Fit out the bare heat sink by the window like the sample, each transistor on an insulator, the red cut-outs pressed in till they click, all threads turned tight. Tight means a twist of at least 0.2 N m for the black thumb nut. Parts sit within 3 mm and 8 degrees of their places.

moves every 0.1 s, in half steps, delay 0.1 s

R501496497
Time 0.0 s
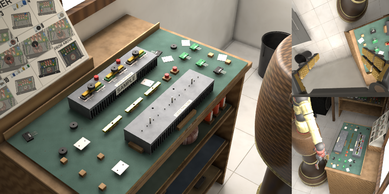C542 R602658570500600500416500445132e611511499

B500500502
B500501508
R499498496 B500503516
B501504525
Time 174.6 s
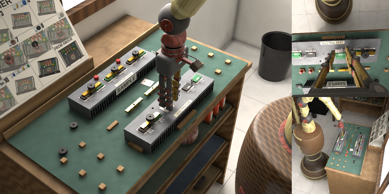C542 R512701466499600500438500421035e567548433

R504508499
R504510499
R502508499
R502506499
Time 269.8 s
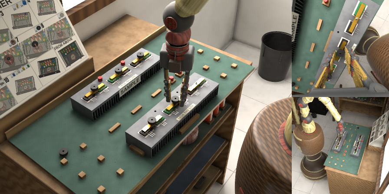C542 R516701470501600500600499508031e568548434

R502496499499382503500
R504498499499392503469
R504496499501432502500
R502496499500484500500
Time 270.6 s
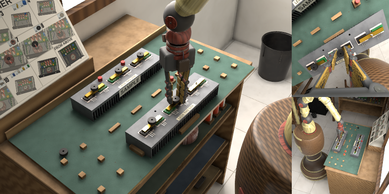C542 R516701470500600500600500507023e568547434

R502498499499618498500
R502498499499618498500
R502498499500616500500
R501496497502616499500
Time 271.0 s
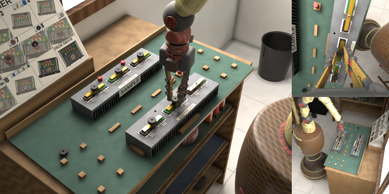C542 R516701470500600500573500432023e568548435

R501496497500618500500
R501498497500618500500
R501496497500618500500
R501496497500618500500
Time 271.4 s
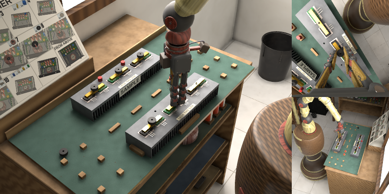C542 R516701470501600500500500400023e568548435

R501496497500618500500
R502498499500616500500
R502496499502616499500
R501496497502618499500
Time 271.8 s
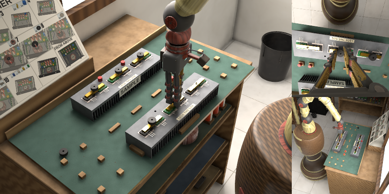C542 R516701470500600499427500432023e568548435

R501498497500618500500
R502498499500618500500
R502498499499616498500
R502498499499618498500
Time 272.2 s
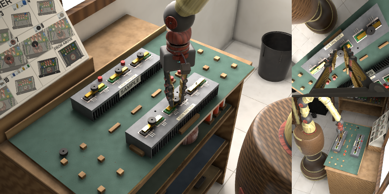C542 R516701470500600499400500507023e568547435

R502498499501618497500
R502498499502618499500e501504497
R502496499502616499500
R502496499500616500500
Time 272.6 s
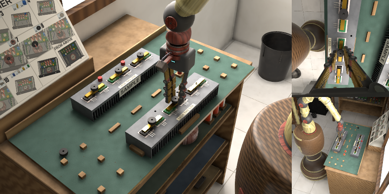C542 R516701470500600499430501571023e568548434

R502496499500618500500
R502496499499618498510
R502496499499618498508
R502496499502610499500
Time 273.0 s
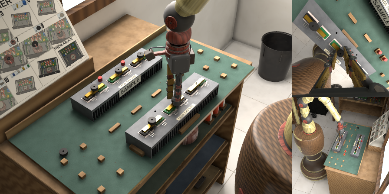C542 R516701470500600499504501600023e568548435

R502496499502572499500
hold
hold
hold
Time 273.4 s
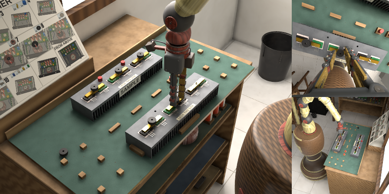C542 R516701470500600500535500594031e568548434

R503498497500500500500
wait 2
R502496499
hold
R502496499500492500500
R502498499500454500500
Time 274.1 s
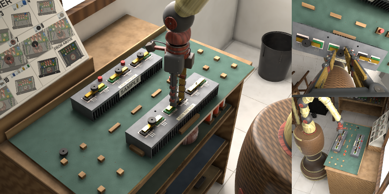C542 R516701470500600500535500594031e568548434

R502498499498412501500
R504498499499388503500
R504496499499384503500
R504496499501382502500
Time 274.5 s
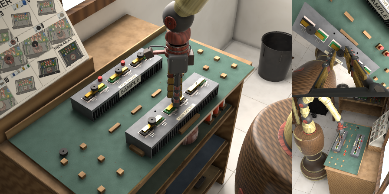C542 R516701470500600499476501597031e568548434

R502496499500382500500
R502496499500382500500
R502496499500382500500
R502496499498382501500
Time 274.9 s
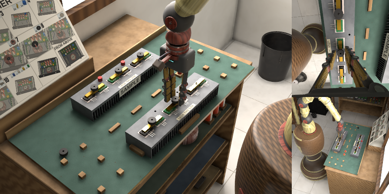C542 R516701470500600499412501548031e568548434

R504498499498382501500
R502498499499382503500
R502498499501382502500
R502496499501382502500
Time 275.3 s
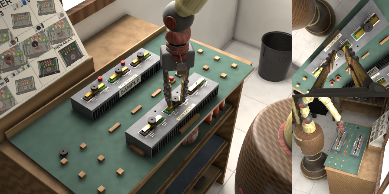C542 R516701470500600499405500468031e568548435

R502496499500382500500
R502496499500382500500
R502498499500382500500
R502498499500382500500
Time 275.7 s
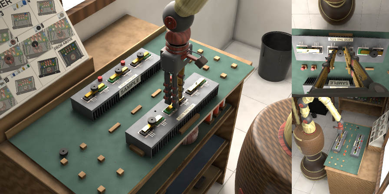C542 R516701470501600500459500409031e568548434

R502496499498382501500
R502496499499382503500
R502496499499382503500
R504498499501382502500
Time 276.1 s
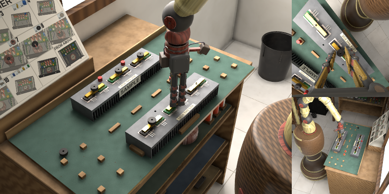C542 R516701470500600499549499413031e568548435

R502496499500382500500
R501498497500382500500
R501496497500384500500
R504498499501384502500
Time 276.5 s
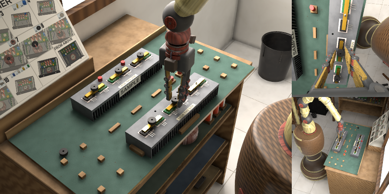C542 R516701470501600500594499467031e568548434

R504496499499382503500
R502496499498382501500
R502496499500390500469
R502498499501432502500
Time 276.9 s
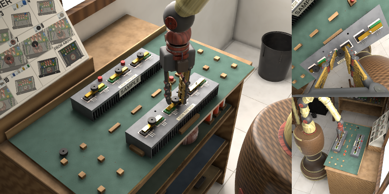C542 R516701470501600499589500546031e568548434

R503498497501484502500
R504496499500546500500
R502496499499590498500
R502496499500614500500
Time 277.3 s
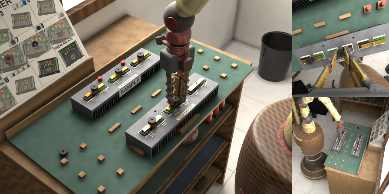C542 R516701470500600499593500537024e568548435

R502496499502618499500
R502496499502616499500
R502496499500616500500
R502496499500618500500
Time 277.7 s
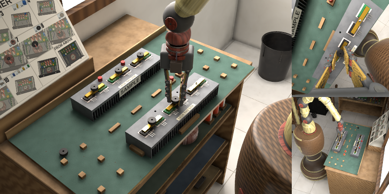C542 R516701470500600500594500467023e568548434

R502496499500618500500
R502496499500618500500
R502496499499618498500
R502496499499618498500
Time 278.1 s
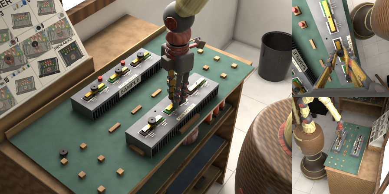C542 R516701470500600500539500408023e568548435

R502496499500616500500
R502496499500616500500
R502496499500618500500
R501496497502618499500
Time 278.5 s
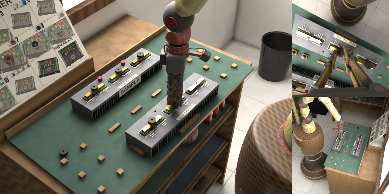C542 R516701470500600499451499413023e568548435

R501496497502618499500
R502496499500616500500
R502496499500616500500
R502496499500616500500
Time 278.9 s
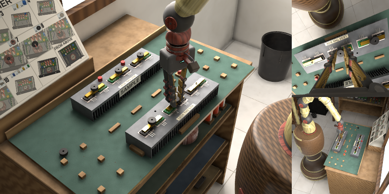C542 R516701470500600499406500467023e568548435

R502496499501618497500
R502496499501618497500
R502496499499618498500
R502496499500618500500
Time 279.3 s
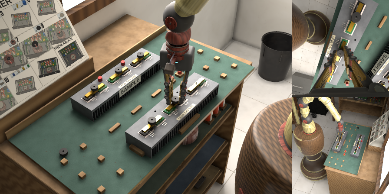C542 R516701470500600499417501555023e568548435

R501496497502618499500
R501496497502616499500
R502496499502616499510
R502496499500618500508
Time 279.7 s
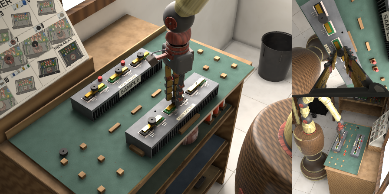C542 R516701470500600499473501596023e568548435

R502496499500610500500
R502496499500572500500
hold
hold
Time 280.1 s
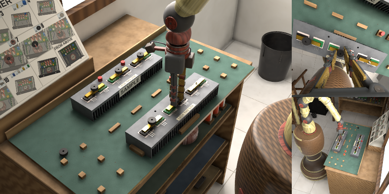C542 R516701470500600499535501594029e568548435

R503498497500500500500
hold
hold
hold
R504496499500454500500
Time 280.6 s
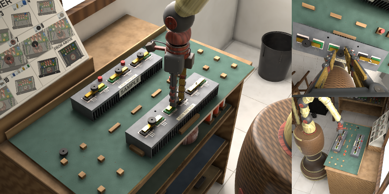C542 R516701470500600499535501594031e568548435

R504496499500408500500
R502496499500384500500
R502498499501382502500
R502498499499382503500
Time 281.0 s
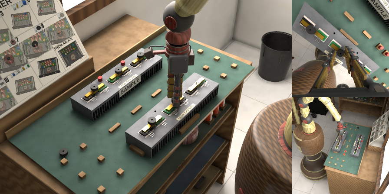C542 R516701470500600499466501594031e568548435

R504496499498382501500
R504496499500382500500
R502496499501382502500
R502498499501382502500
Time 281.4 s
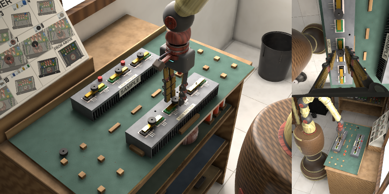C542 R516701470501600499412501548031e568548435

R502496499500382500500
R504498499500382500500
R502496499498382501500
R502496499498382501500
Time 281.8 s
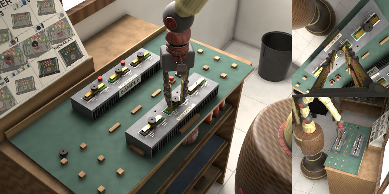C542 R516701470501600499409500458031e568548435

R502496499500382500500
R502498499501382502500
R502498499501384502500
R502496499498384501500
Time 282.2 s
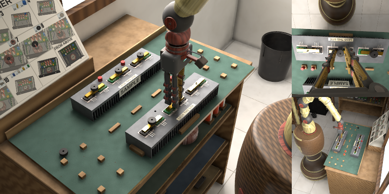C542 R516701470500600500460500409031e568548435

R502496499500382500500
R502496499500382500500
R502498499500382500500
R502498499498382501500
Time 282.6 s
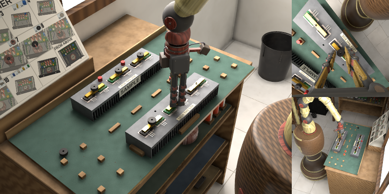C542 R516701470501600500539499408031e568548435

R502498499499382503500
R502496499499382503500
R503496497501382502500
R503496497500382500500
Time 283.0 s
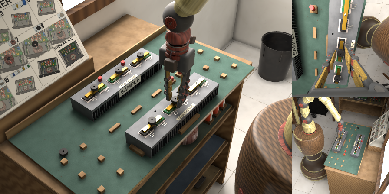C542 R516701470500600499597500477031e568548435

R503496497500382500500
R502496499501382502500
R502498499499390503469
R504498499498432501500
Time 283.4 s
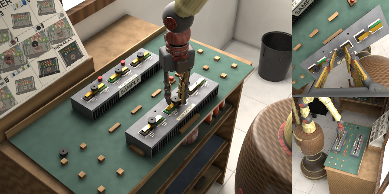C542 R516701470500600500588500547031e568548434

R502496499500486500500
R502496499502546499500
R502496499502590499500
R504498499500612500500
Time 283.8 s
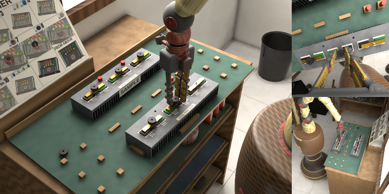C542 R516701470500600500593500536024e568548434

R502498499500616500500
R502498499500618500500
R502498499502618499500
R502498499502618499500
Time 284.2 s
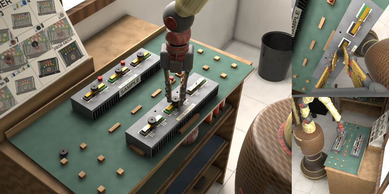C542 R516701470500600500594500466023e568548435

R502498499500616500500
R502498499500616500500
R502498499500618500500
R502498499500618500500
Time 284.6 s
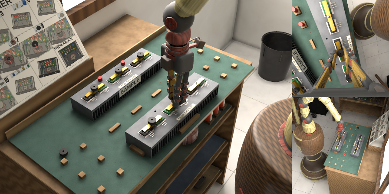C542 R516701470501600500530500405023e568548435

R502498499500618500500
R501498497500618500500
R501498497500618500500
R501498497499616498500
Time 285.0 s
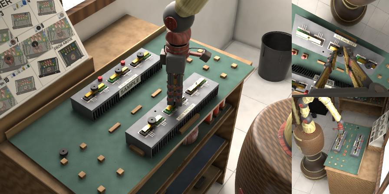C542 R516701470500600499450500413023e568548435

R501498497499616498500
R501498497502618499500
R501498497502618499500
R501496497502616499500
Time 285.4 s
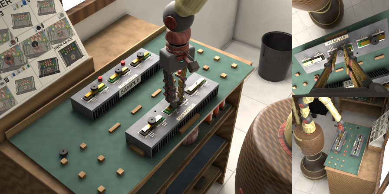C542 R516701470500600499406500467023e568548435

R502496499500616500500
R502496499500618500500
R502496499500618500500
R501496497499618498500
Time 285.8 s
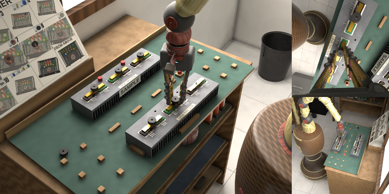C542 R516701470500600499412500547023e568548435

R501496497499616498500
R501496497499616498500
R502496499500618500510
R502496499500618500508
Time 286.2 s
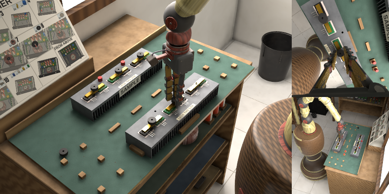C542 R516701470500600499473501596023e568548435

R502496499499610498500
R502496499499572498500
hold
hold
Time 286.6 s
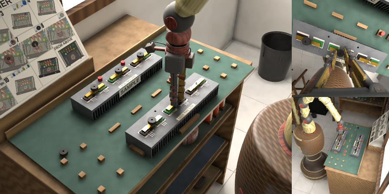C542 R516701470500600499535501594031e568548435

hold
hold
hold
R501498497500456500500
R504498499501412502500
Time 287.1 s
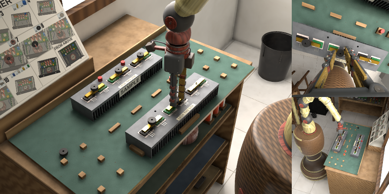C542 R516701470500600499533501594031e567548435

R504496499501386502500
R504496499501386502500
R502496499500386500500
R502498499500384500500
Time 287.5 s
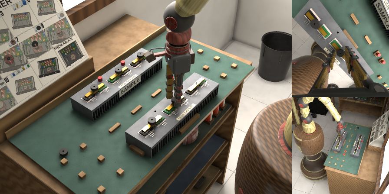C542 R516701470500600500449500586031e568548435

R502498499498384501500
R504498499498386501500
R504496499500386500500
R502496499501384502500
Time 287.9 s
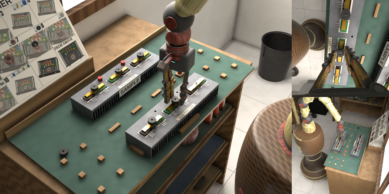C542 R516701470501600499406501533031e568548435

R502496499499384503500
R502498499498386501500
R502496499500386500500
R502496499500384500500
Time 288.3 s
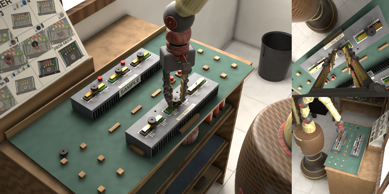C542 R516701470501600499411500455031e567548435

R502496499501384502500
R502498499501386502500
R502498499500386500500
R502496499500386500500
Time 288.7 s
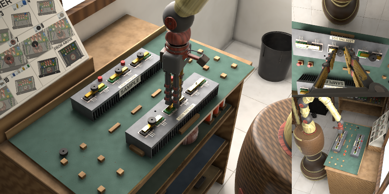C542 R516701470501600500481500402031e567548435

R502496499498384501500
R502496499498384501500
R501498497501386502500
R501498497501386502500
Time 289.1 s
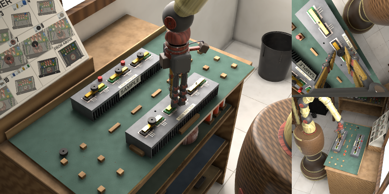C542 R516701470501600499549499413031e567548435

R503496497500386500500
R504496499500384500500
R502496499499384503500
R502498499498386501500
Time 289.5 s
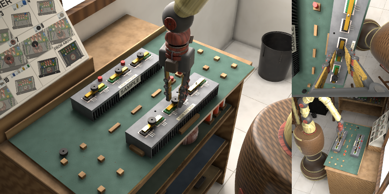C542 R516701470501600500597499475031e568548435

R504498499500386500500
R504498499500392500469
R501496497501434502500
R502496499501486502500
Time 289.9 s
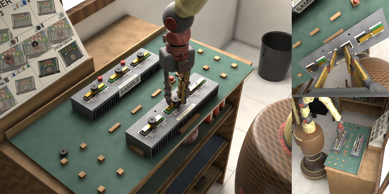C542 R516701470501600500587500549031e568548435

R504496499500546500500
R504496499500588500500
R502496499500610500500
R502496499500616500500
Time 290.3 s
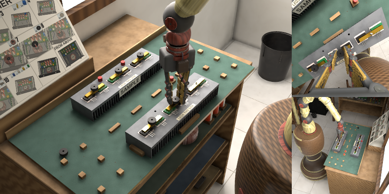C542 R516701470500600500599500514023e568548435

R502496499500616500500
R502496499500616500500
R502496499499616498500
R502496499499616498500
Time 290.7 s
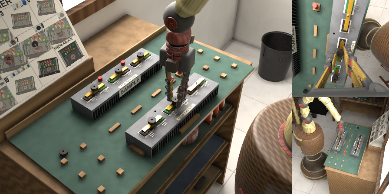C542 R516701470500600500571500430023e568548435

R502496499499614498500
R502496499500614500500
R502496499500616500500
R502496499500616500500
